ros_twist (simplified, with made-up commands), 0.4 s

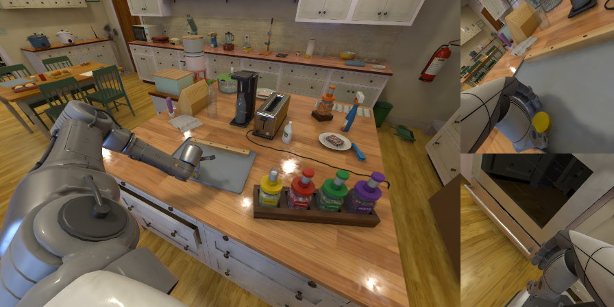R -20 -319 472, 0 0 -100, -93 -37 0, 30, tips 15 28 134, 25 74 135, 6 74 135, -11 74 131. L 547 565 937, 0 0 -100, -56 -83 0, 48, tips 13 -19 134, 26 -83 135, 7 -83 135, -11 -44 71. Base. Head 35 40. Camera 123 51 1603, 63 44 -65, 57 -82 0

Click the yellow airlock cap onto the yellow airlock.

right_twist: {linear: {x: 0.000, y: 0.000, z: 0.000}, angular: {x: 0.00, y: 0.00, z: 0.00}}
right_gripper: {position: 0.030}
right_thumb: {thumb_x: 0.000, thumb_y: 0.000, thumb_z: 0.000}
right_index: {index_x: 0.000, index_y: 0.000, index_z: 0.000}
right_middle: {middle_x: 0.000, middle_y: 0.000, middle_z: 0.000}
right_ring: {ring_x: 0.000, ring_y: 0.000, ring_z: 0.000}
left_twist: {linear: {x: 0.000, y: 0.000, z: -0.002}, angular: {x: -0.01, y: 0.01, z: 0.00}}
left_gripper: {position: 0.044}
left_thumb: {thumb_x: 0.003, thumb_y: -0.012, thumb_z: 0.000}
left_index: {index_x: 0.000, index_y: 0.008, index_z: 0.000}
left_middle: {middle_x: 0.000, middle_y: 0.006, middle_z: 0.000}
left_ring: {ring_x: 0.000, ring_y: 0.000, ring_z: 0.000}
cmd_vel: {linear: {x: 0.000, y: 0.000}, angular: {z: 0.000}}
head: {pan: 0.00, tilt: 0.00}
